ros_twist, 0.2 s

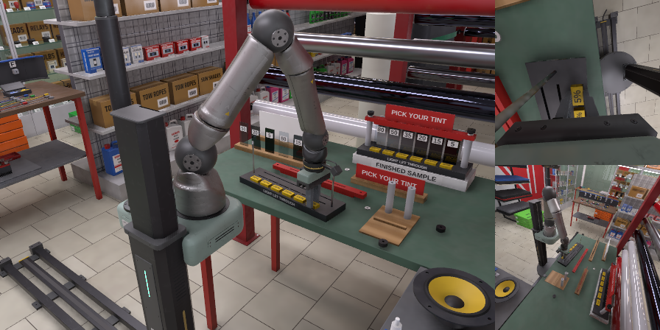R 338 -199 37, 0 0 -100, -99 13 0, 21. Base. Camera -654 -767 715, 69 58 -43, 63 -78 -4

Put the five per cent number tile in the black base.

twist: {linear: {x: 0.000, y: 0.000, z: 0.000}, angular: {x: 0.00, y: 0.01, z: 0.00}}
gripper: {position: 0.034}
cmd_vel: {linear: {x: 0.000, y: 0.000}, angular: {z: 0.00}}
